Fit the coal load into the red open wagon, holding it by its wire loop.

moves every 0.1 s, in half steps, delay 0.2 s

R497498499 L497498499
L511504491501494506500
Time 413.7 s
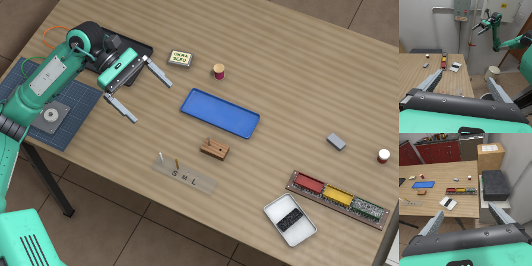C562 R549844339526557578596496471110e521890246 L450831446570538440434505425110e346873456

L531514480500486515500
L547520473499480522500
L554524469500476524500
L556526469501474526500
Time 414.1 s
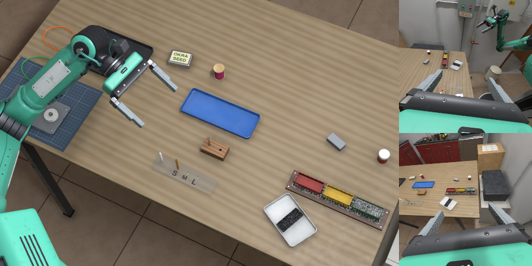C562 R549844339526557578595496471110e521890246 L454833443571543445439500421110e348872457

L557526466502474525500
L557528466502474525500
L560530467502472525500
L560532467503472523500
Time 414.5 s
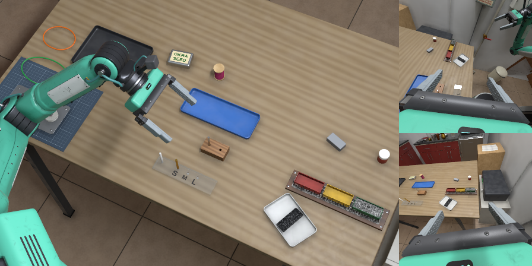C562 R549844339526557578595496471110e521890246 L468839436571557459456490411110e355867459

L561534464505472522500
L561536464505472522500
L563538464505470522500
L564540463506470519500
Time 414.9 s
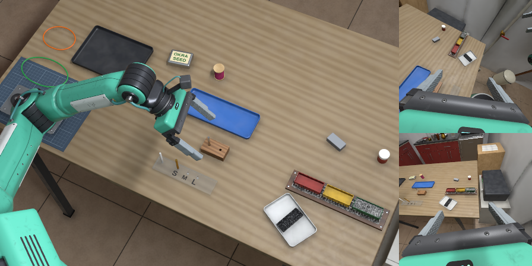C562 R549844339526557578595496471110e521890246 L482847429566570475478486403110e368862460

L564540463506470519487
L564544463508468518500e589490469
L564546463507468516481
L566550462506468513500
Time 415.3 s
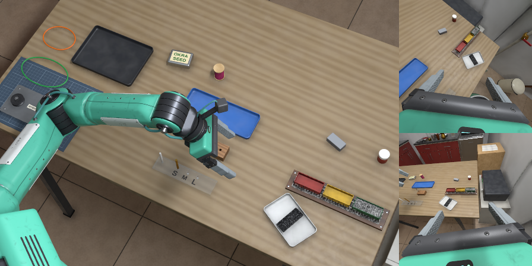C562 R549845339526557578595497470110e521890246 L497856421558581492503488401097e386857457

L566554462507466512487
L564560463507466510500
L563560464506466508488
L561566464505464507500
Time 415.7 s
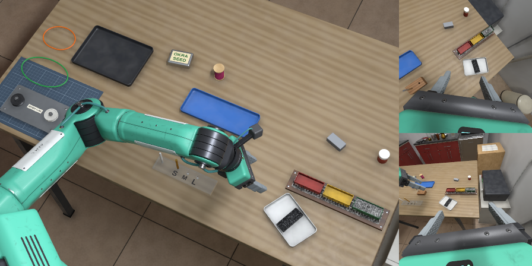C562 R549845339526557578595496471110e521890246 L510866414550586507525493403072e406856448

L559570465506464504500
L551572471505466502500
L541570475502470499500
L529556483501478497500
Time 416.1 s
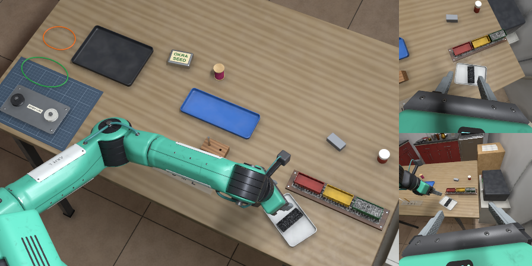C562 R549845339526557578595497470110e521890246 L526883406540588525553500415060e422857434

L515536489
L505516496
L497504499500500500500
hold
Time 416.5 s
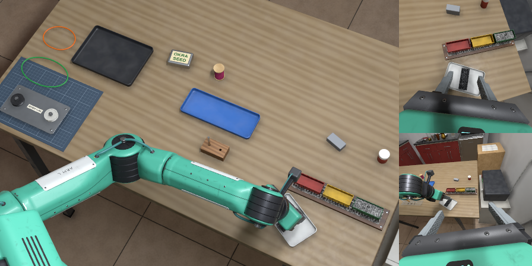C562 R549845339526557578595497471110e521890246 L532893403537588531563500423060e428861425

L497498499
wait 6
L496496500
hold
L496496500
hold
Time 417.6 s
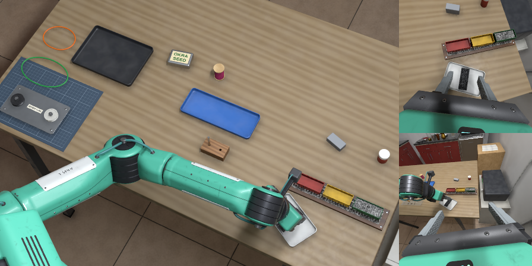C562 R549845339526557578596497471110e521890246 L532894403537588531563500423060e429861425

hold
L498518501500498500484
L497538499500498500469
R497498499 L499544498
L497540499499500498478
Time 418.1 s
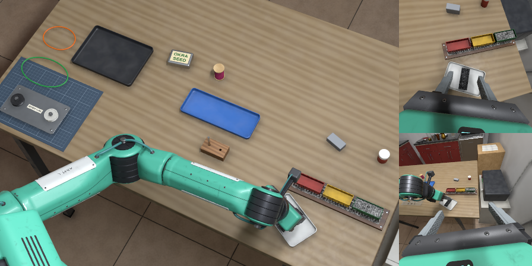C562 R549845339526557578596497471110e521890246 L532894403537588531564500423060e428862425

L497530499
L497518499
L497508499
L497504499
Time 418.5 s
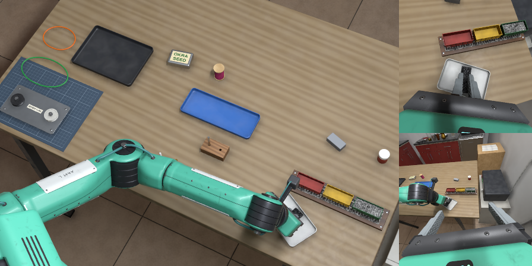C562 R549845339526557578596497471110e521890246 L532904403537588531564500423012e427866424

hold
hold
L497496499500500500487
hold
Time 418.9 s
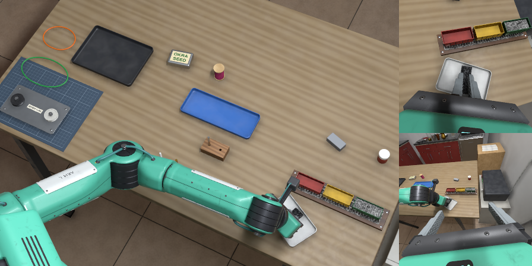C562 R549845339526557578596497471110e521890246 L532906403537588531564500423012e427867424

hold
L496498502
hold
hold
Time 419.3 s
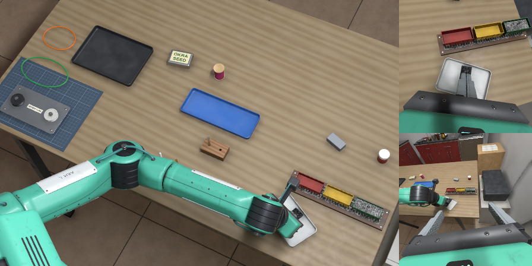C562 R549845339526557578596497471110e521890246 L532906403537588531564500423001e427867423

L497498499
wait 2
L497482499500504500500
L497466499500510500500e502490504
L499458503503522501500e498488510
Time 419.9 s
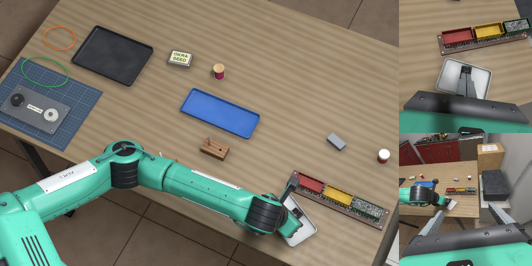C562 R549845339526557578596497471110e521890246 L532906403537588531564500423001e427867424

L500458504503534503500e495480518
L502458510503538503500
L505460515503538501500
L507468521503538501500
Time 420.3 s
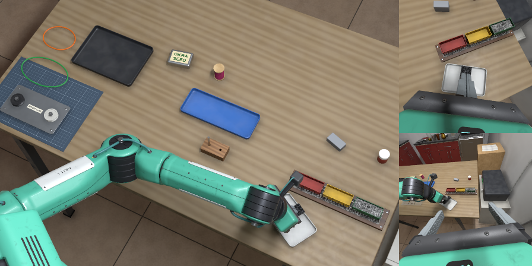C562 R549845339526557578596497471110e521890246 L533897403541588525548502412001e426864426

L509472526503538501500
L510480533503538501500
L511484535504538500500
L511488535505538502500
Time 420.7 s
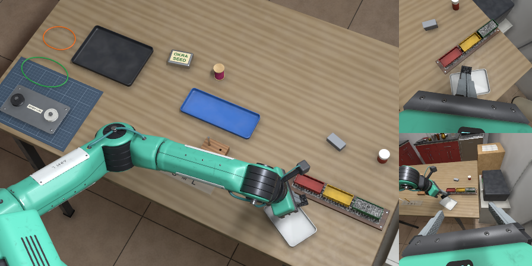C562 R549845339526557578596497471110e521890246 L535891408545588514521505402001e424859432

L513494534503538503500
L514498536503540501500
L514502536503540501500
L515506533504538500500
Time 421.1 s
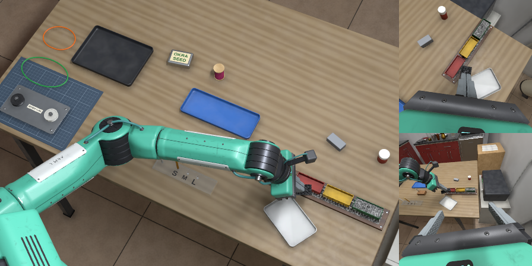C562 R549845339526557578596497471110e521890246 L538889416546588504492508401001e422855434

L516510530504536500500
L513514525503534501500
L512518517503528501500
L508514508503516501500
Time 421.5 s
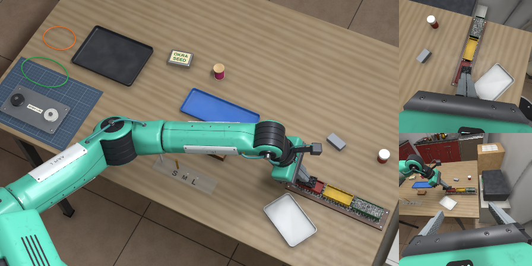C562 R549845339526557578595497471110e521890246 L542891423545589493464511407001e424854433

L503508501
L497502499
hold
hold
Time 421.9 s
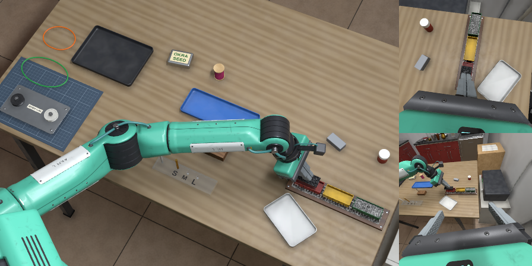C562 R549845339526557578596497471110e521890246 L544895425543589489455511412001e427853430

hold
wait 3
L499500498500502500500
L503504497
L507506495500502500500
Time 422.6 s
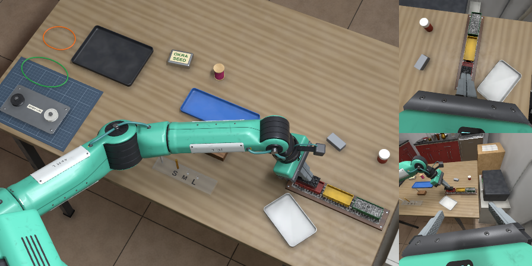C562 R549845339526557578596497471110e521890246 L544895425543589489455511412001e427854430

L505506496
L503504497
L501504497
L500500496
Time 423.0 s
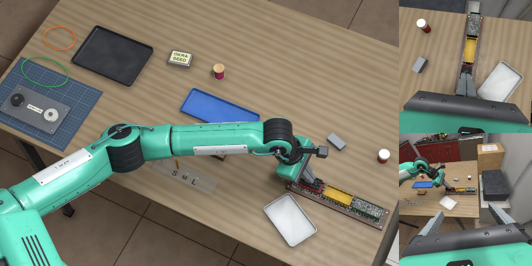C562 R549845339526557578596497471110e521890246 L546896424543590489454511412001e428854428

L499498494
L499498494
hold
L497500499
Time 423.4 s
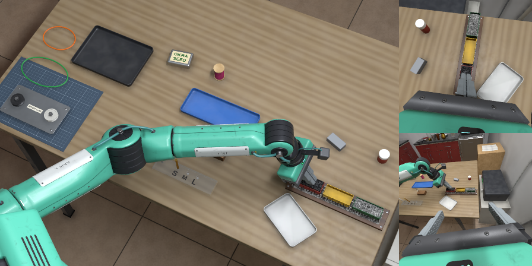C562 R549845339526557578596497471110e521890246 L546897423543590489454511412001e429854427

L497504499499502498500
L496508502491502500500
L496508502483500501500
L496508502483498501500
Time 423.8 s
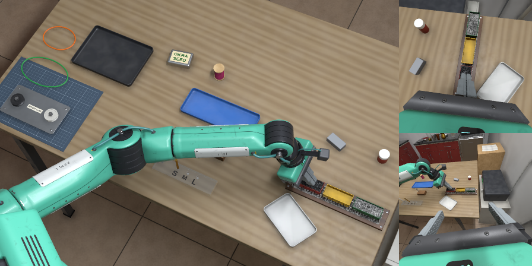C562 R549844339526557578596497471110e521890246 L546898423543589488453511412001e429854427

L496506502487498501500
L496502502494500501500
hold
hold
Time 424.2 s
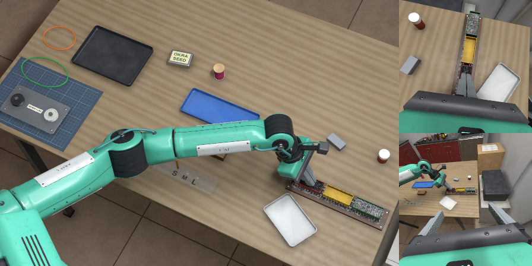C562 R549845339526557578595497471110e521890246 L546900424542588478454500411001e430856426

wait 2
L496500500500500500510
L496500500500500500508
hold
L497496499
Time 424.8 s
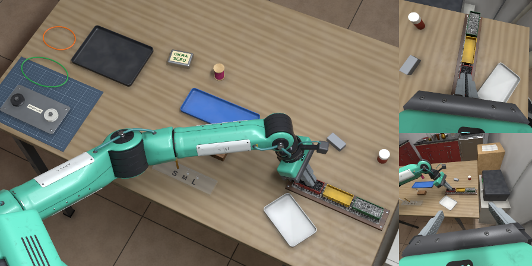C562 R549845339526557578596497471110e521890246 L546900424542588478453500412010e430856426

L497488499
L496472500
L490452502
L485430506
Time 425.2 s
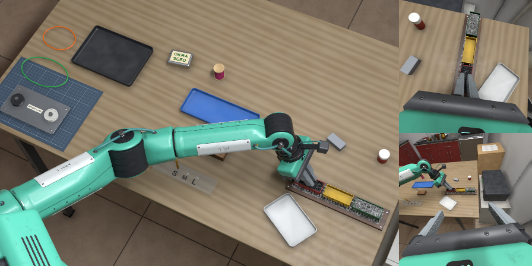C562 R549845339526557578596497471110e521890246 L546899424542588478453500412007e430855426

L476416510500500500540
L469408514500500500540
L468418516500500500540
L473438512500500500540
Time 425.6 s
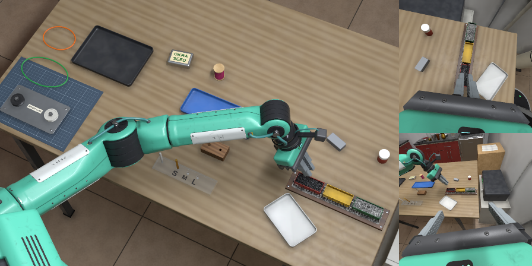C562 R549845339526557578596497471110e521890246 L543884425542588478453500412019e428850430

L481462506498500501540e496492506
L491482504498500501540
hold
hold
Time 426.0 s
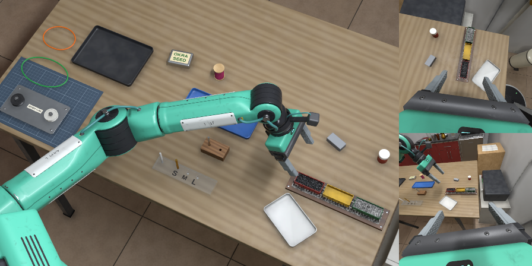C562 R549845339526557578596497471110e521890246 L538872428542588478454500411098e424845436

hold
hold
hold
hold
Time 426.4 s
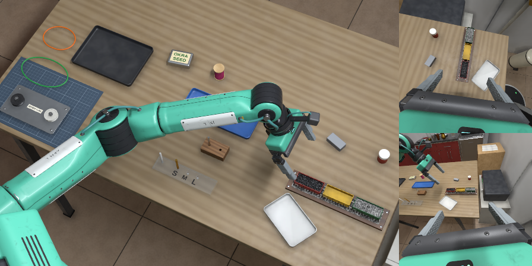C562 R549845339526557578596497471110e521890246 L538873428542588478453500411109e424845435

hold
hold
hold
hold
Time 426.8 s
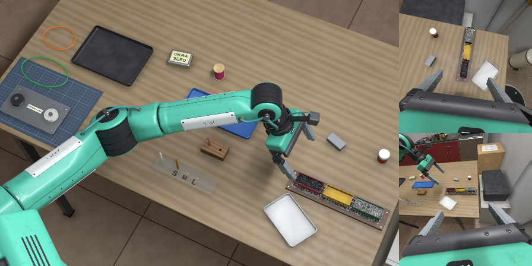C562 R549845339526557578596497471110e521890246 L538873428542588478453500411109e424845435

done
